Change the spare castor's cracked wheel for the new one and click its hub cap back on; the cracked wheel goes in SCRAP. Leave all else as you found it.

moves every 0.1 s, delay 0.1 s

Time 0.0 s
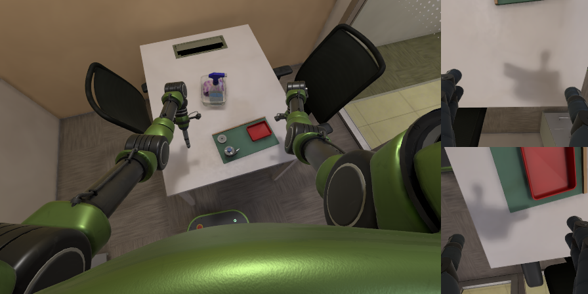C566 R587723379500600500483500599126t500425646i512574647m488574647e566633319 L460714372500600500517500401126t500575645i512426647m488426647e450627308

R499498498 L499499498
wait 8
R498499499t500501500i500499500m500499500 Lt500499500i500501500m500501500
R493500498502500501500t500509500i500491500m500491500 L500500502503497501500t500491500i500509500m500509500
R486500498503501503500t500512500i500488500m500488500 L501501505505494503500t500488500i500512500m500512500
R476501496505502507500t500511500i500489500m500489500 L502503507507490506500t500489500i500511500m500511500
R466501496507503510500t500510499i500490499m500490499 L502503508509487508500t500489500i500511500m500511500
R458502495509503512500t500511500i500489500m500489500 L503503508510484509500t500489500i500511500m500511500
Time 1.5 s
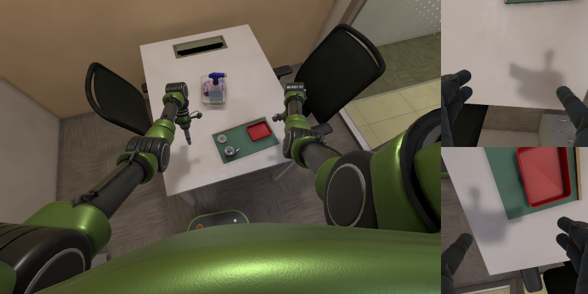C566 R582723379495600504484496599106t500438646i512561647m488561647e565635316 L460714374495600505524506403107t500563646i512439647m488439647e450628307

R452501494510504513500t500511500i500489500m500489500 L504502508510482509500t500489500i500511500m500511500
R449500493511505514500t500512500i500488500m500488500 L505501506510481509500t500489500i500511500m500511500
R449500492511506515500t500502500i500500499m500500499 L505500504510480509500t500489497i500511496m500511496
R449500492510506515500t500507500i500495500m500495500 L506499502510479508500t500489493i500511492m500511492
R451500491509507515500t500503500 L507499500509479507500t500488487i500513486m500513486
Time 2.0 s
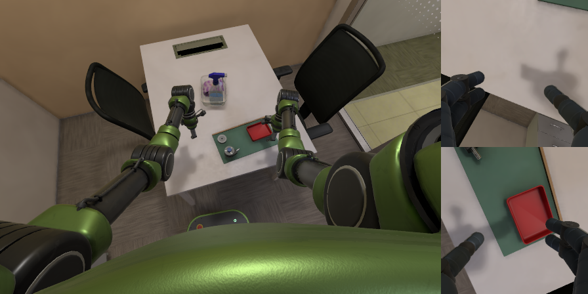C566 R562724378478596519494479598081t500451646i512548647m488548647e560644303 L462715377479597516547524415072t500545644i512456645m488456645e453632302

R452499490509508515500t500504500i500495500m500495500 L507498499509478505500t500488486i500512487m500512487
R453500489509508516500t500504500i500496500m500496500 L508498497508478504500t500489490i500511491m500511491
R455500488508509516500t500515498i500489499m500489499 L509498496508478503500t500489495i500510496m500510496
R456500487507509516500t500504500i500497500m500497500 L510498494508477503500t500490498i500506499m500506499
R458500487507509515500t500497500i500501500m500501500 L512497494508477502500t500495500i500505500m500505500
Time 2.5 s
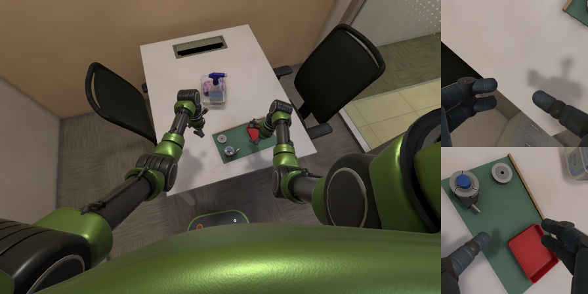C565 R542724375461586534511467594060t500462645i512539646m488539646e556649290 L465715377467593518569537437036t500527630i512474630m488474630e455636296

R460500486506510515500 L513496492507477501500t500499500i500501500m500501500
R463500486506510515500 L513496492507477500500t500496498i500504499m500504499
R465500485505511515500 L514496490506477499500t500498500i500502500m500502500
R467500485505511515500 L515496489506477497500t500496498i500503499m500503499
R469500484504511515500 L517496488506477496500t500501501i500500501m500500501
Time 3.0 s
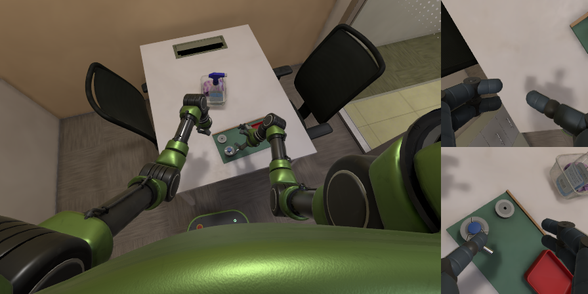C565 R525724370451573548531464588069t500456646i512542646m488542646e554652277 L471713374460591515585542468026t500522629i512479630m488479630e456640290

R471500484503511515500 L518495487506477496500t500501501i500500501m500500501
R474500484503512515500 L519495486505477495500
R477500483502512515500 L520495486504477494500
R479500483501512514500 L521495486504477493500
R482500483500512514500 L522495486504477492500
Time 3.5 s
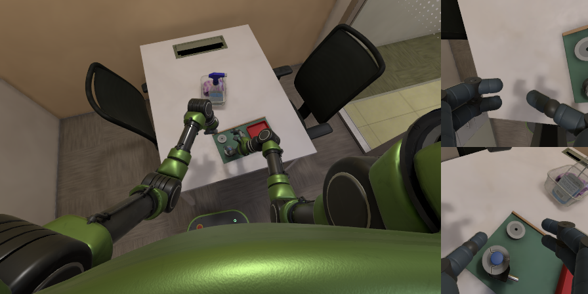C565 R514724364446559559553469579069t500456646i512542646m488542646e553653266 L479712369463592508593537501027t500522629i512479631m488479631e457644283

R484500482500513514500 L523494485503478491500
R486500481500513514500 L524494484502478490500
R488499482499513514500 L525493484502479489500
R491497482498513514500 L526492484502479488500
R493495482497512514500 L527491484501479488500
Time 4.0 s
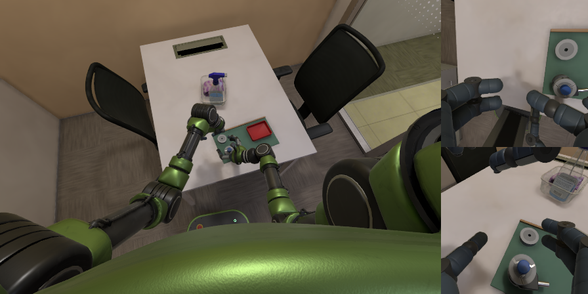C565 R508724358447549569572483568069t500456646i512542646m488542646e553653256 L489710363474597501592524532027t500522629i512479631m488479631e457646277

R495492483498511513500 L527491484500480488500
R496490485498510511500 L526491485500482488500
R497491488498508509500 L521492488500485489500
R498492491498506506500 L516493491500489492500
R499495494 L509496494500494495500
